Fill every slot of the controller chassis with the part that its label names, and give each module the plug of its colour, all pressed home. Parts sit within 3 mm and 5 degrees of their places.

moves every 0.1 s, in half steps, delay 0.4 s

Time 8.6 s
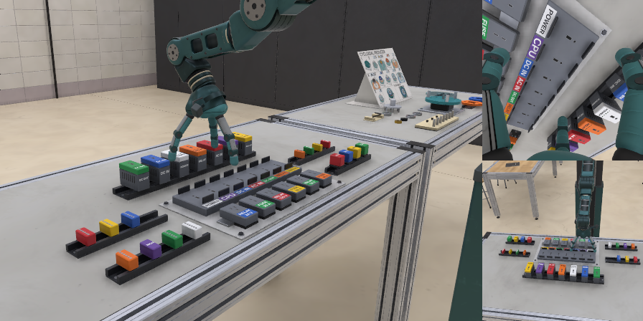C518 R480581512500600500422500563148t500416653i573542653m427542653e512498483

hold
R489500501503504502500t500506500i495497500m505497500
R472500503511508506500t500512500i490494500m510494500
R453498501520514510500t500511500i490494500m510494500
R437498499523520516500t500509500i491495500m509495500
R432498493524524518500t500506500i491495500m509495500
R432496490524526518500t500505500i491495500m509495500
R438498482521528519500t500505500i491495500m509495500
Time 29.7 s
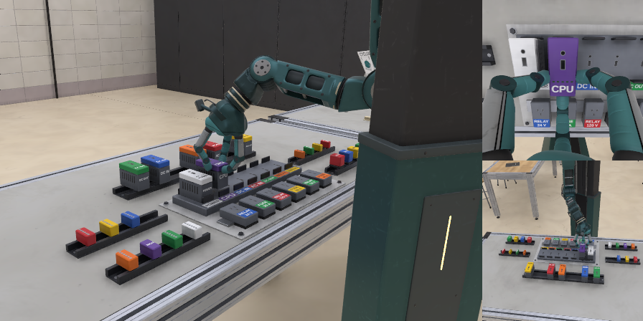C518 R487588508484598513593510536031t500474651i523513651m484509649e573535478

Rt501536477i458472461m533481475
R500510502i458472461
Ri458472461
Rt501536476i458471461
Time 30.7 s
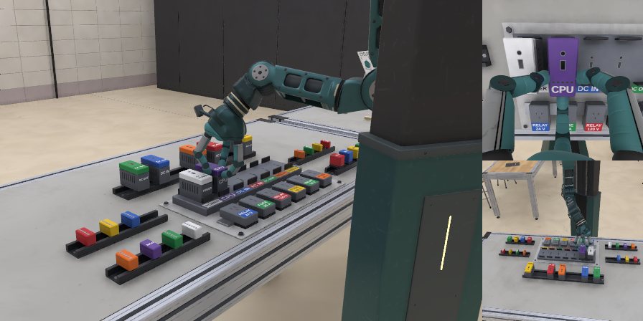C518 R487591508485598513593510536031t500474650i523513651m484509649e571536478

hold
R496514503t500528486i465480476m528484479
R498506502t500510497i486492495m511494495
R498504502t500499500i500500501m500500501
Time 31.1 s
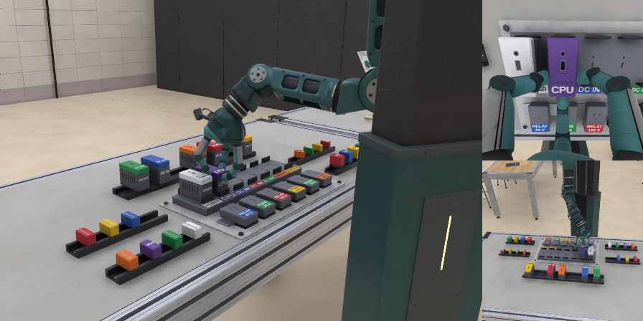C518 R487593508487598511593509536030t500474650i523513650m484509648e570536479

R498502502i501500500m499500500
R500502500
R498500500
R498498500
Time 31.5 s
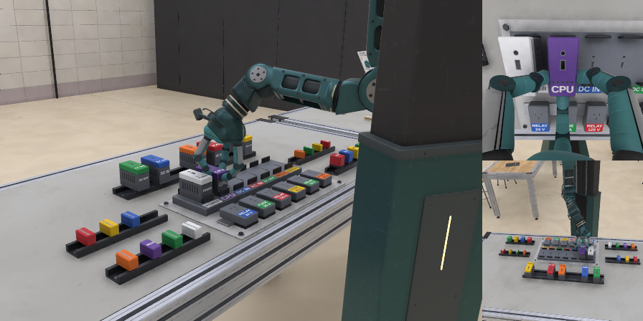C518 R487592508487599511593508536033t500473651i524514651m483510649e570536479

R500496500i498499499
R500490500
R500484500t500498499i499500499m499500499
R498470502t500492500i505503500m490506501
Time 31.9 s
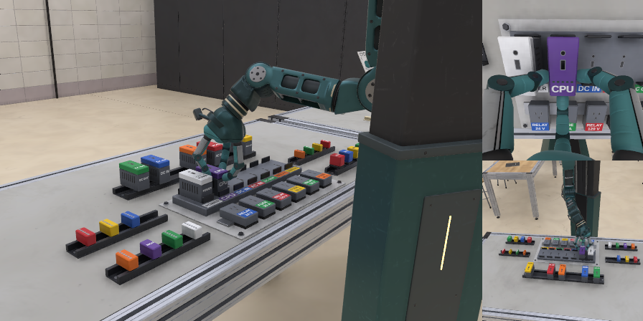C518 R488592508488599510593508535035t500472650i525515651m482510649e570536479

R491460505t500489501i507504501m485508503
R467460520t500493502m488507503
R439468537500500502500t500499502m494504502
R417480551502500502500t500501501
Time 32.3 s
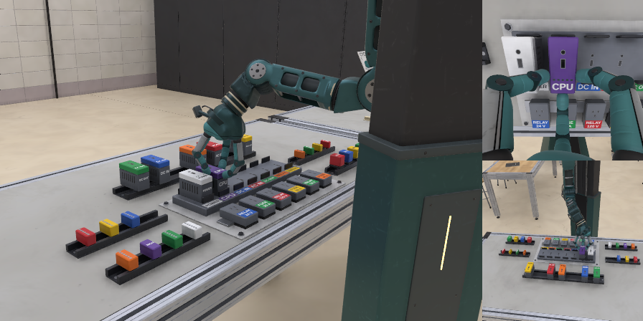C518 R487589508488599511593508536040t500469650i526515651m480512649e570536479

R411492556502500502500i498499501m501499501
R407500557502500502500t500503500i497498500m503498500
R409504558502502502500t500514496i483490494m516491494
R413510556504502502500t500502499i497498499m502499499
